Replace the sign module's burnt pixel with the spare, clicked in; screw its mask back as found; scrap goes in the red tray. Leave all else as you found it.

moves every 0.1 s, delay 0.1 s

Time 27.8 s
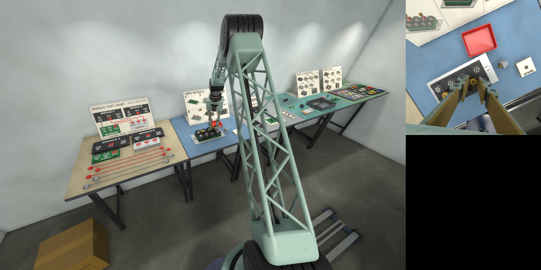C538 R525663491500600500596500473029e532508396

R500500500500541500500
R500500500500541500500
R500500500500541500500
R500500500500541500500
R500500500500541500500
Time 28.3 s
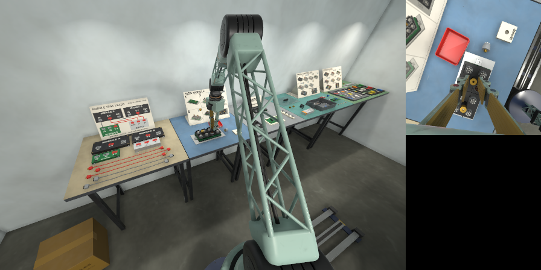C538 R525663491500600500552500414029e532508396

R500500500500541500500
R500500500500541500500
R500500500500541500500
R500500500500541500500
R500500500500541500500
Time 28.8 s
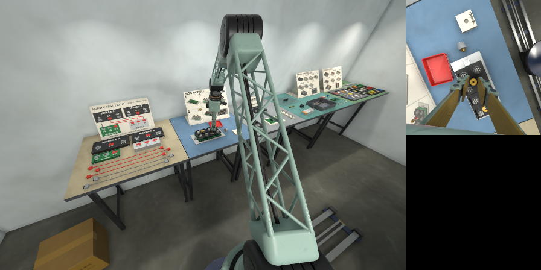C538 R525663491500600500479500402029e532508397

R500500500500541500500
R500500500500541500500
R500500500500541500500
R500500500500531500500
R500500500500515500500
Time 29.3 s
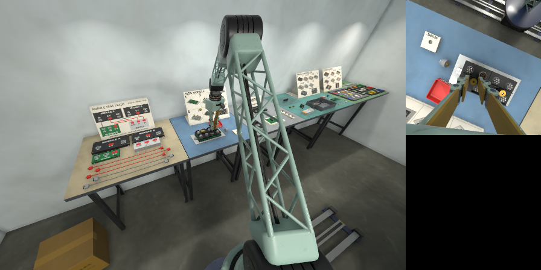C538 R525663491500600500418500443029e532508397

hold
R500500499500499500471
hold
R500500500
hold
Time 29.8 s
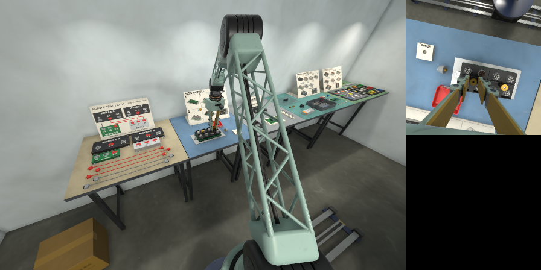C538 R525663491500600500411500454029e532508397

hold
hold
hold
hold
R500500500500484500500
R500500500500467500500
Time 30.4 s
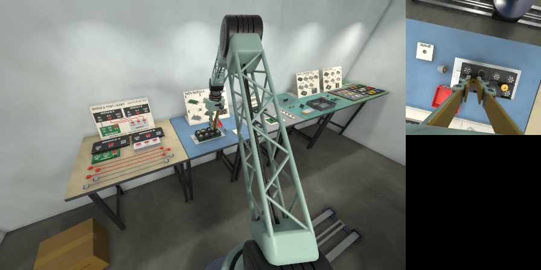C538 R525663491500600500411500454019e532508397

R500500500500459500500
R500500500500459500500
R500500500500459500500
R500500500500459500500
R500500500500459500500
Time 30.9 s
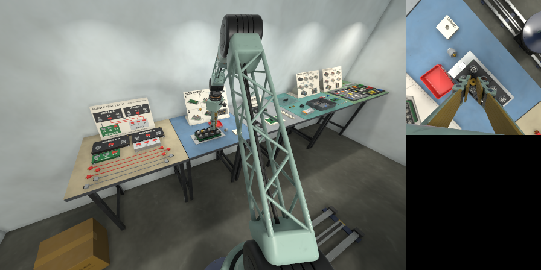C538 R525663491500600500460500408019e532508397

R500500500500458500500
R500500500500458500500
R500500500500459500500
R500500500500459500500
R500500500500459500500
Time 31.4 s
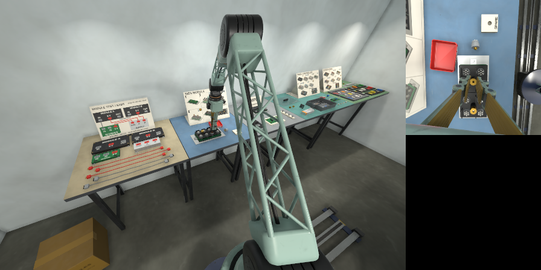C538 R525663491500600500534500406019e532508396

R500500500500459500500
R500500500500459500500
R500500500500459500500
R500500500500459500500
R500500500500459500500
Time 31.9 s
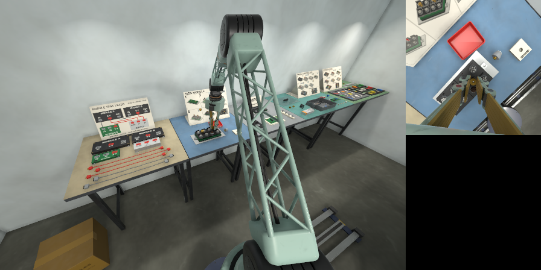C538 R525663491500600500589500455019e532508396

R500500500500459500500
R500500500500459500500
R500500500500459500500
R500500500500459500500
R500500500500459500500
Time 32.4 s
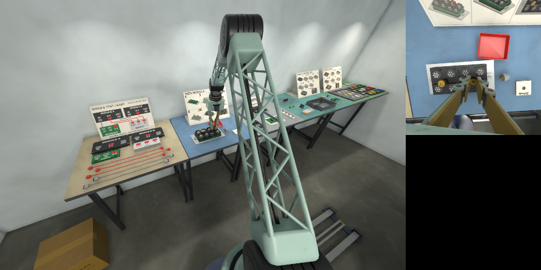C538 R525663491500600500596500528019e532508396

R500500500500459500500
R500500500500459500500
R500500500500459500500
R500500500500459500500
R500500500500459499500
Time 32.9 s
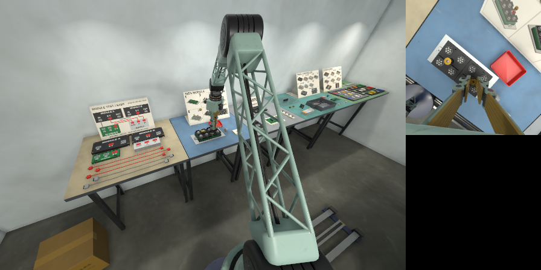C538 R525663491500600500551500586019e533508396

R500500500500458499500
R500500500500458500500
R500500500500459500500
R500500500500460500500
R500500500500459500500
